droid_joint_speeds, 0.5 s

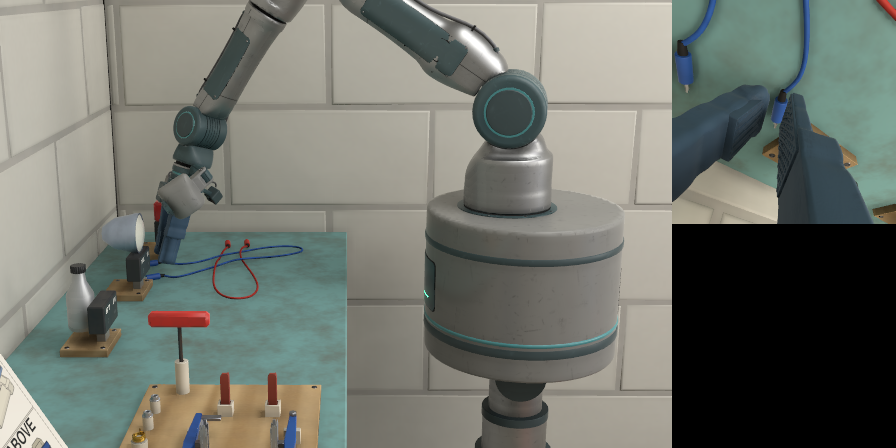R joints 8 48 99 33 22 -68, 658 -38 43, 26 17 -95, -51 86 1, 13. Torso joints 257. Base. Camera 199 1621 552, 8 -96 -26, -100 -8 0

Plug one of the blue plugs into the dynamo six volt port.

[0.00, 0.05, 0.05, 0.13, -0.09, -0.18, 0.85, 0.000, 0.000, 0.000, 0.000]
